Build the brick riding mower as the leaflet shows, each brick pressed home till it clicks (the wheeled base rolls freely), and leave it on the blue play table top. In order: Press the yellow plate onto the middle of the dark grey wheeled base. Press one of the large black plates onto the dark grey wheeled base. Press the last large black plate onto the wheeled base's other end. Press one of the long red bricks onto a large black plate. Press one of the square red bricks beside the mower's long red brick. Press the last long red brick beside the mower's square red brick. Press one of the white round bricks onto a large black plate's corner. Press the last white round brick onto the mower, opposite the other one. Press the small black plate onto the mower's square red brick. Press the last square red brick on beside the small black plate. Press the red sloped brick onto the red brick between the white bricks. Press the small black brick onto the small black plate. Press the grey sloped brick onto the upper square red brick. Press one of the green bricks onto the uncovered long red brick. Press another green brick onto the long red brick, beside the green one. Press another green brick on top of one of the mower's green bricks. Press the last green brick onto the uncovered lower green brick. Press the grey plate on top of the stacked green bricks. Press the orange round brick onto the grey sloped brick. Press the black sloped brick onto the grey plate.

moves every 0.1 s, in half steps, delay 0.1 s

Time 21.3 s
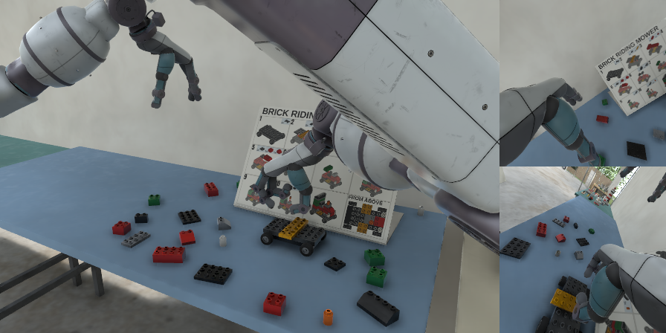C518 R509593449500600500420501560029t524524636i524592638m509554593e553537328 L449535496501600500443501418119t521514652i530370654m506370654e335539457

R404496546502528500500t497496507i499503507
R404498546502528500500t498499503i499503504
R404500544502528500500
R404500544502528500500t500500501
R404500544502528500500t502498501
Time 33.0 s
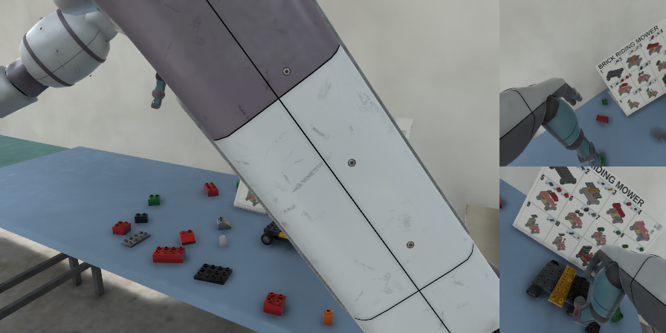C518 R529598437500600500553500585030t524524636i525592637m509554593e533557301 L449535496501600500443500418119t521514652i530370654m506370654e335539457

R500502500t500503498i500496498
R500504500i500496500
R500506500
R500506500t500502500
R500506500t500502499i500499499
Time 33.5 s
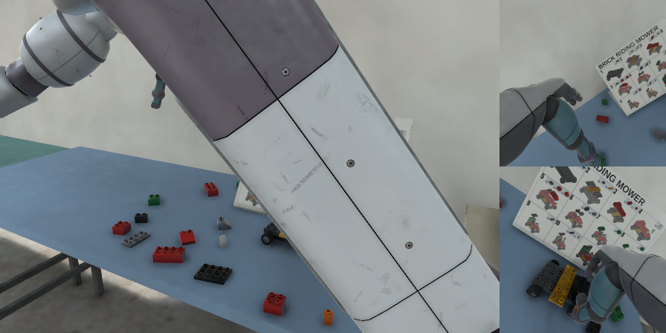C518 R529599437500600500553500585024t524527634i525587635m509554593e532557301 L449535496501600500443501418119t521514652i530370654m506370654e335539457

R500506500t501505498i501496498m500500497
R500508500t500501500i500499500m499500500
R500508500t500501500i500499500m499500500
R500510500i500502501m500500502
R498514500
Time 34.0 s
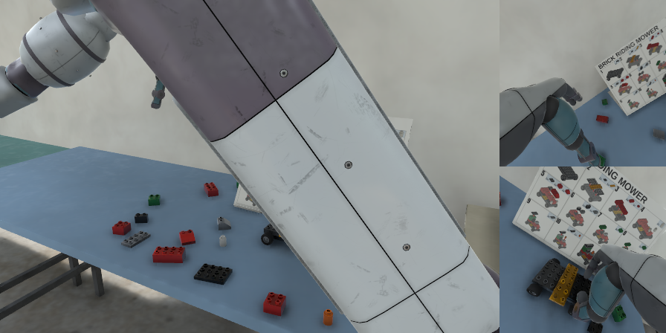C518 R529601437500600500553500584019t524530633i525585635m508554592e532558301 L449535496501600500443501418119t521514652i530370654m506370654e335539457

R498516498
R499516496
R499520496t500499501i499501501
R499526496i499501502
R499532496
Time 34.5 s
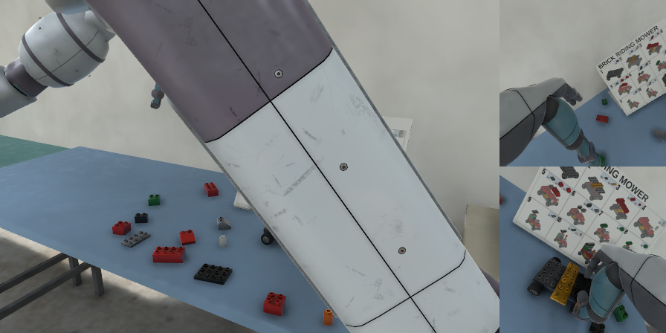C518 R529602437500600501553499585019t524531632i525586633m508554593e531558300 L448535495501600500443501418119t521514652i530370654m506370654e334539457

R499536494e497502493
R497538493t500498503i499501503e497502493
R497542493t501498503
R497544493i499501504
Rt501497504
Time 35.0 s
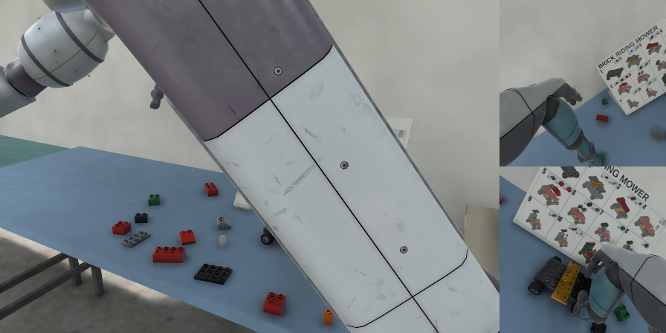C518 R528603437500600502553498585019t524531631i525587633m508554593e531558300 L448536495501600500443501418119t521514652i530370654m506370654e334539457

Ri499501505
Rt501496505
Rt501494505i499503505
R499534494t501494505
R501522496t501493506i498504506
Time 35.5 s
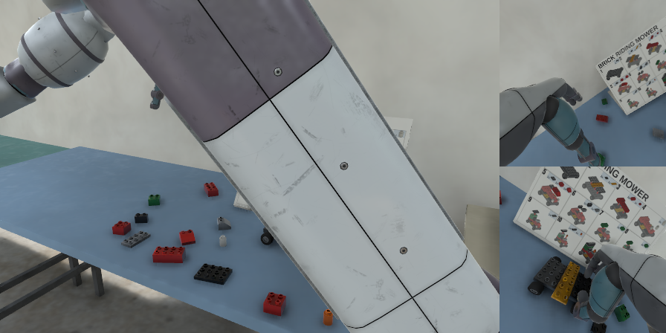C518 R529602437500600501553499585019t524531632i525586634m508554593e531558300 L448536495501600500443500418119t521514652i530370654m506370654e334539457

R502510498
R502500500t501492505i498505505
R500494500t501493503i498506503
R500490500i499506502
R500490500t500500499i498509503
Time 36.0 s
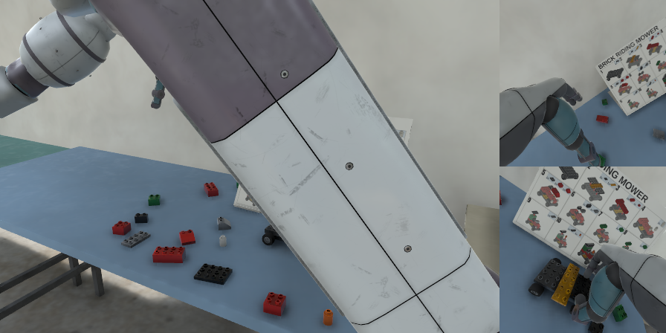C518 R529600437500600500553500585029t525523637i524591639m508554593e532558301 L449535496501600500443501418119t521514652i530370654m506370654e335539457

Rt500508496i500501500m500500499
Rt499501498i500502499m500501500
Rt499501497i501496494m500501500
Rt500499499i501497496m500500501
R500504500t500501499i501496497
Ri500497500
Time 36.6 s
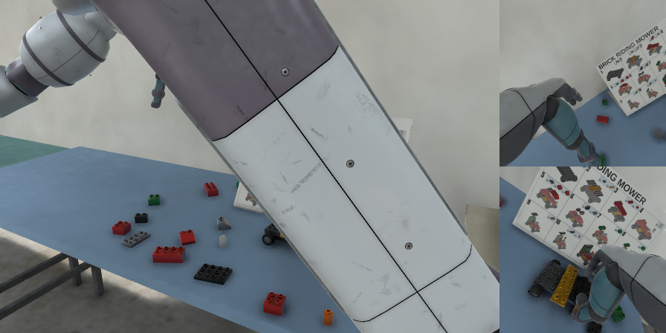C518 R529599437500600500553500584026t524527634i525591635m508555593e532557301 L449535496501600500443501418119t521514652i530370654m506370654e335539457

Rt500502499i500498499m500500499
Rt501505499i501496499m500500497
Rt500499500i500499500m500500499
Rt500501500i500497500m500500499
Rt500499500i500501500m500500501
Ri500501500m500500501
R500504498t500499500
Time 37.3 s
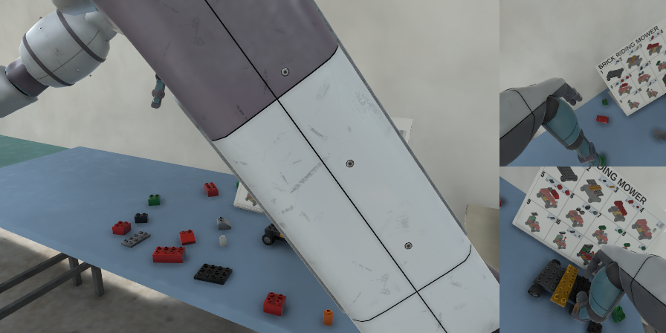C518 R529599437500600500553500585022t524529633i525587635m508555592e532558301 L449535496501600500443501418119t521514652i530370654m506370654e335539457

hold
hold
R496484499500496500500t500497500i500503500
R487468495500490500500t500494503i499506503
R465464482500468500500t498491509i498507507
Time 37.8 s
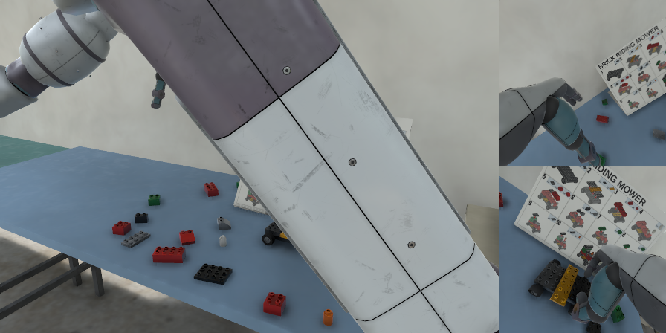C518 R528596437500600500550500586026t524526634i525591636m508555593e534556301 L449535496501600500443501418119t521514652i530370654m506370654e335539457

R441474469500444500500t497492511i497508511
R429482462500428500500t496495508
R425490461500422502500i499503505e564434471
R423498460499420504500
R425502461499420504500
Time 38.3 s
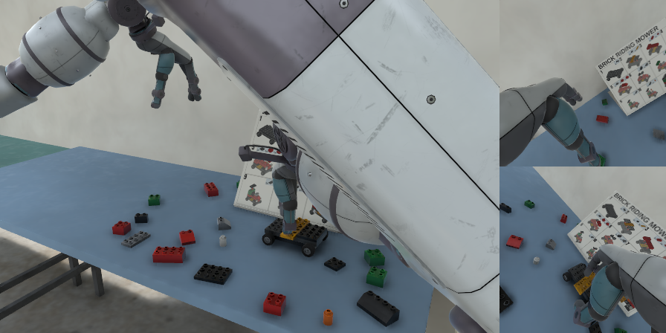C518 R509592427502600500489500599039t520518645i522599647m508555593e548542293 L449535496501600500443501418119t521514652i530370654m506370654e335539457

R423502460499420504500t502499501
R423500460499420504500t502498501
R421502460499420504500
R423506460497420503500
R424512463497424503500
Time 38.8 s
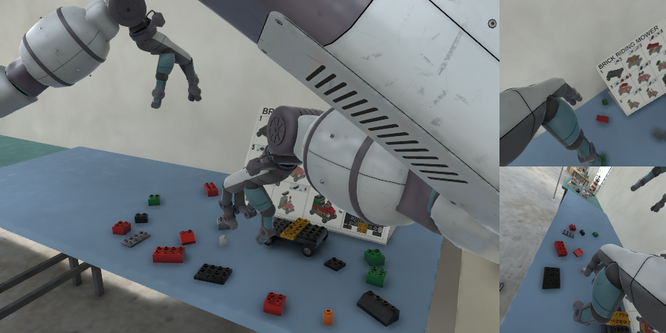C518 R488593416502600501424501565040t522516646i522599648m508555593e556534299 L449535496501600500443501418119t521514652i530370654m506370654e335539457

R432518466497432503500
R454528477498454502500
R476532489498476502500
R491522496498490502500
hold
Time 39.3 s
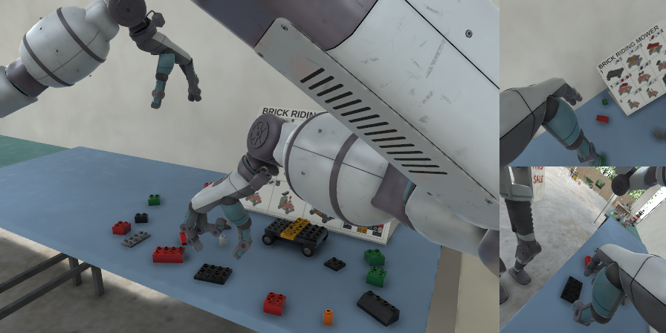C518 R478599411500600500406500533040t522516646i522599648m508555593e555536307 L449535496501600500443501418119t521514652i530370654m506370654e335539457

R500502500
hold
hold
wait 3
R500498500
hold
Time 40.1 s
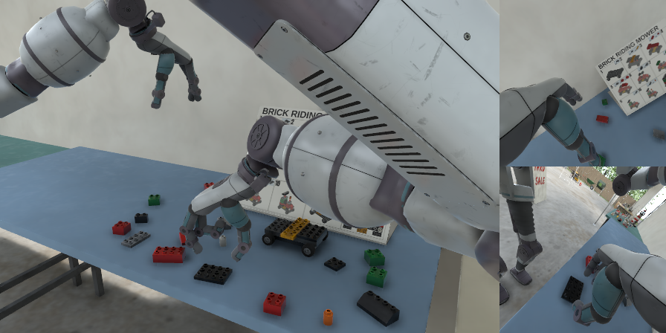C518 R478599411500600500406500533040t522516646i522599648m508555593e555536307 L449535496501600500443501418119t521514652i530370654m506370654e334539457

hold
hold
R497506497
R491514496
R487528495
R487538495
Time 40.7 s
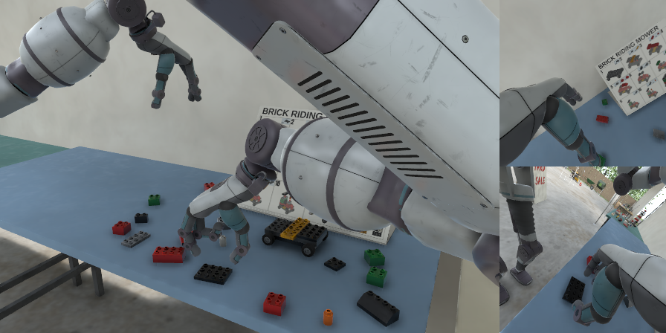C518 R476602410500600500406500533040t522516646i522599648m508555593e554538307 L449535496501600500443501418119t521514652i530370654m506370654e334539457

R493534496
R498522498
R500510500
hold
R500500500
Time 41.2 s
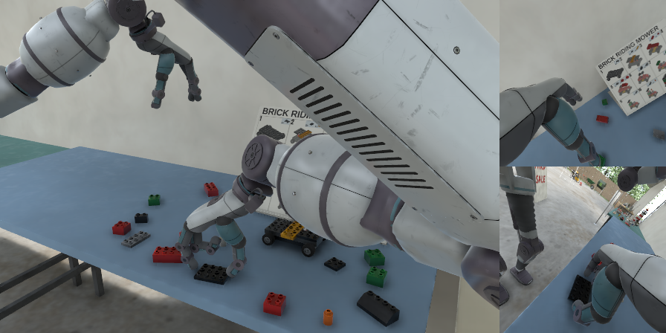C518 R475607409500600500406500533040t522516646i522599648m508555593e552540307 L449535496501600500443501418119t521514652i530370654m506370654e334539457

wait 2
R500504500
R500508500
R500510500
R500510500
R500510500
R500500500
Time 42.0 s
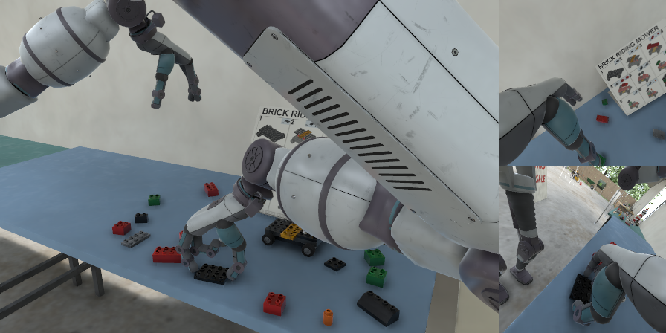C518 R475609409500600500406500533041t522516646i522599647m508555593e552540307 L449535496501600500443501418119t521514652i530370654m506370654e334539457

Ri500501500
hold
hold
hold
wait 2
Rt500502497i500498497
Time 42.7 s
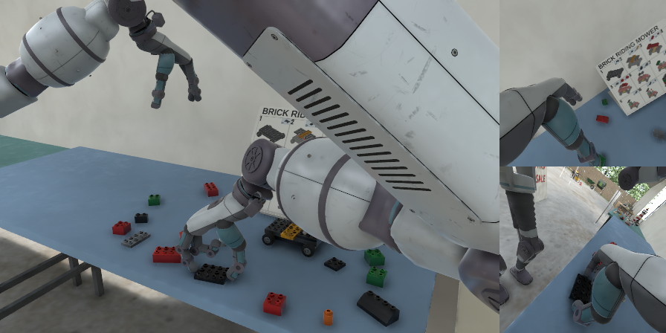C518 R475609409500600500406500533040t522517645i522599647m508555593e552540307 L449535496501600500443501418119t521514652i530370654m506370654e334539457

R500502500t501505492i501495492
R500504500t502505492i502495492
R500506500t500504500i500497500m500500499
R500506500t500501499i500500499m500500501
R500504500t500502500i500498499m500499500
Rt501503498i501496497m500500498
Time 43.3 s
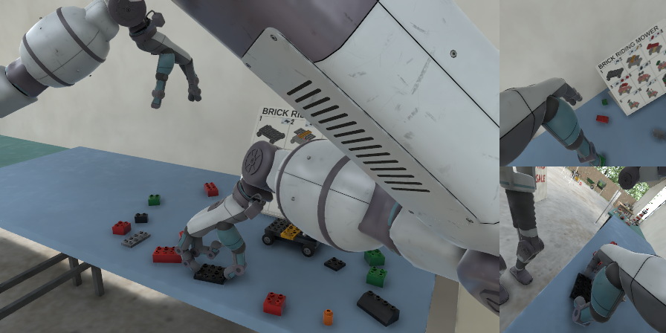C518 R475610410500600500406500533033t523522639i523594640m508554593e551540307 L449535496501600500443501418119t521514652i530370654m506370654e334539457

Rm500499496
Rt500504499m500500496
Rt500505499i501495499m500500496
Rt500506499m500500496
Rt501507499i501494499m500500496
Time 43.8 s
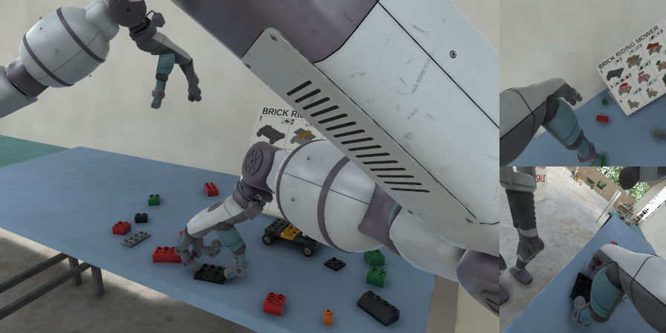C518 R475610410500600500406500533033t523521639i524594640m508554587e551540307 L449535496501600500443501418119t521514652i530370654m506370654e334539457

Ri501493498m500500496
R500498500t501508498i501492498
R502484500t500509498m500501497
R505468505500496500500
R523454526500476500500t500510498i501491497m500501497
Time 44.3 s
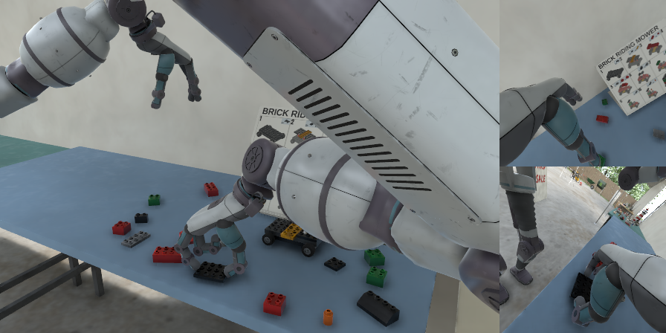C518 R476607410500600500405500532033t524521639i524594640m509555582e552539307 L449535496501600500443501418119t521514652i530370654m506370654e335539457

R545450547500454500500
R560458562500438500500
R565472568498428500500
R566478570498422500500
R568482572498422498500
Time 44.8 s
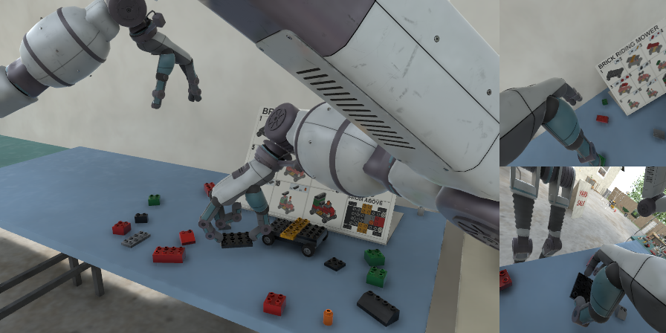C518 R491597425499600501403500475033t524521639i524594639m509555580e556533334 L449535496501600500443500418119t521514652i530370654m506370654e335539457

R570484573497422497500
R568486570497422497500
R566488570499428496500e482452619
R561496565499438496500e490436608
R545506547499460496500e491450576
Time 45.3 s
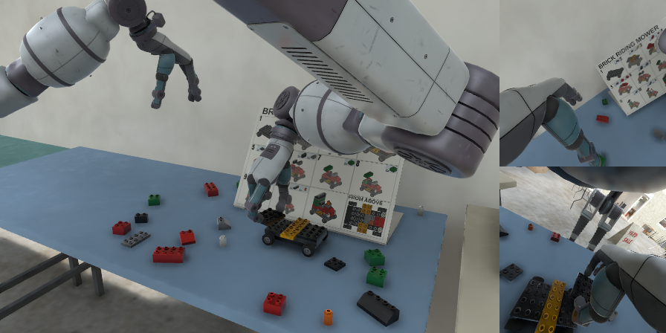C518 R508594444498600500440499420033t524521639i524594639m509555580e552521365 L449535496501600500443500418119t521514652i530370654m506370654e335539457

R527516524499482496500e489480539
R512514509501494496500
hold
hold
hold
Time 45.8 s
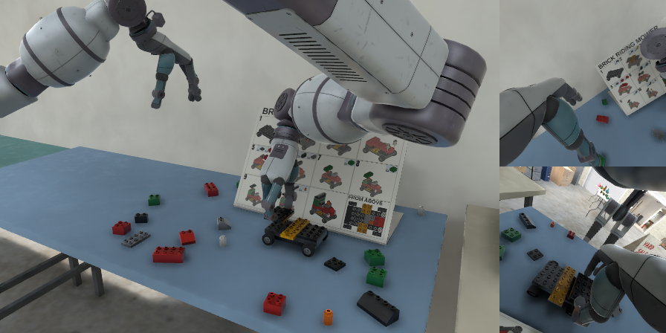C518 R512596447500600500447500415033t524521639i524594639m509555580e551519370 L449535496501600500443501418119t521514652i530370654m506370654e335539457

R500502500
hold
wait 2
R500506500498500498500
R498514500
R498520500498498498500
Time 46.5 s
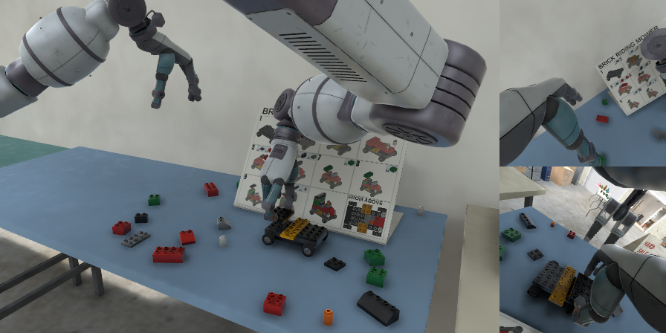C518 R512597447501600500447500415033t524521639i524594639m509555580e550519371 L449535496501600500443501418119t521514652i530370654m506370654e334539457

R500520498
R500512498
hold
hold
hold
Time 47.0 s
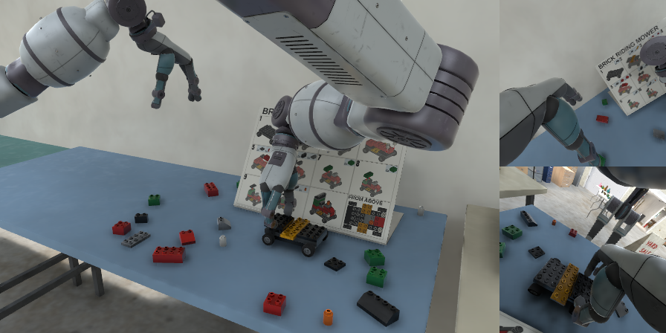C518 R512601447502600499447500415033t524521639i524594639m509555580e549520371 L449535496501600500443501418119t521514652i530370654m506370654e334539457

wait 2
R502500498
R502502498
R500504500
R500506500
R500506500
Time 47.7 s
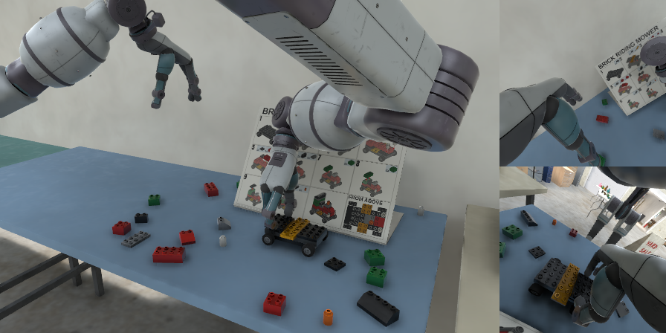C518 R512601447502600499447500415033t524521639i524594639m509555580e549521371 L449535496501600500443501418119t521514652i530370654m506370654e334539457

hold
hold
hold
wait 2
Rt500505499i501495499
Rt501500500i500499500
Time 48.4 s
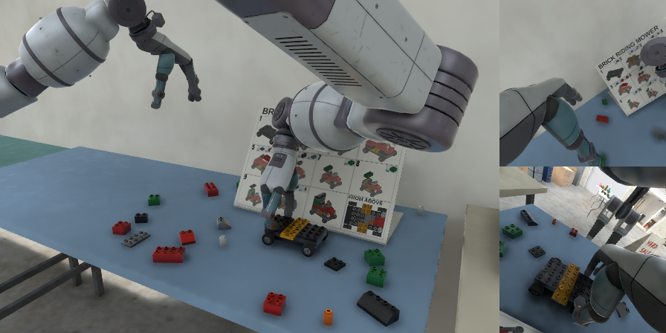C518 R512601447502600499447500415033t524521639i524594639m509555580e549521371 L449535496501600500443500418119t521514652i530370654m506370654e334539457

Rt500499501i500501501
Rt499499501i499501502
Rt498499503i499502503
Rt498498504i499502504
R500500500t498499504i500502504
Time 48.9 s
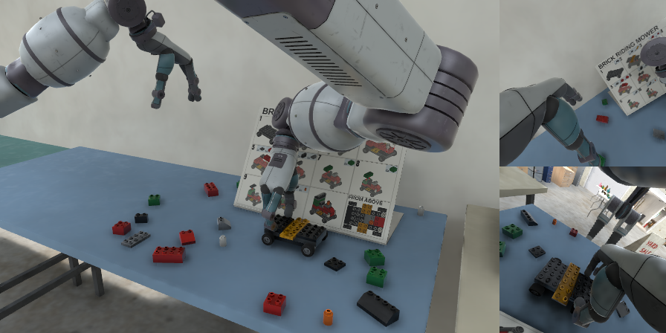C518 R512602447502600499447500415037t522519641i523597643m509555580e549521371 L449535496501600500443501418119t521514652i530370654m506370654e334539457

Ri500501503
Rt499501501i500500502
Rt500500502
R500494500t501500501
R500484500
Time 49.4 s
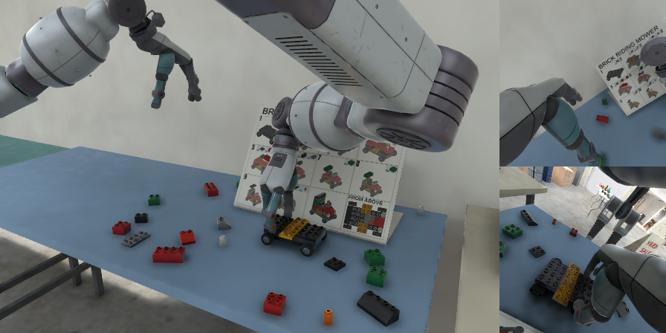C518 R512601446502600499447500415039t521518645i523598646m509555580e549520371 L449535496501600500443500418119t521514652i530370654m506370654e334539457

R498480500t501504499i500497500m500499512
R496484501502500502500t501505498i500495499m500499510
R496492501501500504500t501505498i500495499m500500505
Rt501499495i501501495m500500505
Rt502501490i502499490m500500504
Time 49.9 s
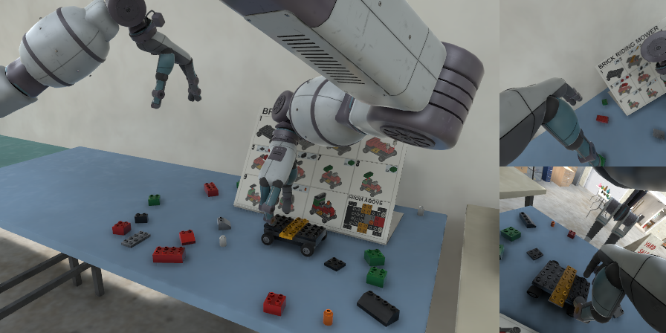C518 R511598447500600500447500415030t523523642i523593644m509554589e550520370 L449535496501600500443501418119t521514652i530370654m506370654e334539457

R500502500t502504491i502496491
Rt500505497i500500499
R498504500t500502501i500498500m500500499
R500504500t499497501i500497499m500500501
R500506500t500500498i500497497m500500501
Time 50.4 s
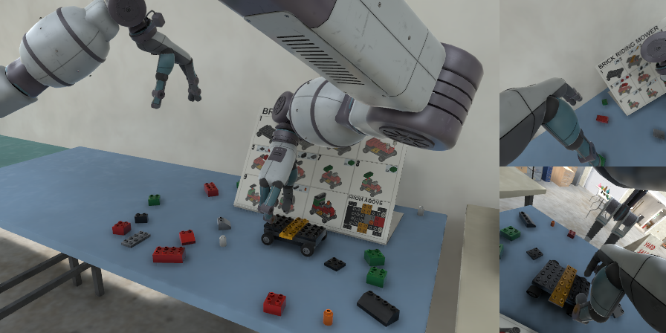C518 R511598447500600500447500415026t524526635i525590637m509554592e550520370 L449535496501600500443501418119t521514652i530370654m506370654e334539457

R500506500t500501498i500498499m500500501
R500506500t500503498i500498499
R500506500i500499500
R500508500t501503499i501496499m500500498
R500510500t500501500i500499500m500500499
